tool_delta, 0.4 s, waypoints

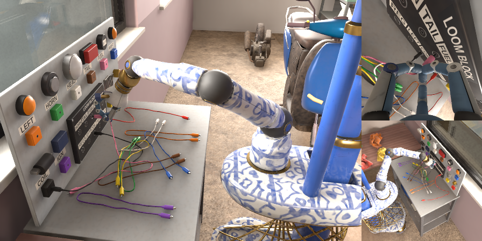R -286 597 1023, -55 83 8, -24 -25 94, 0, tips 0 -6 133, 7 4 130, -6 6 134. Base. Camera 742, 0 51 86, 100 -1 0

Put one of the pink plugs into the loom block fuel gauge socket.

R507503505497506500508t500517486i485491486m521486479
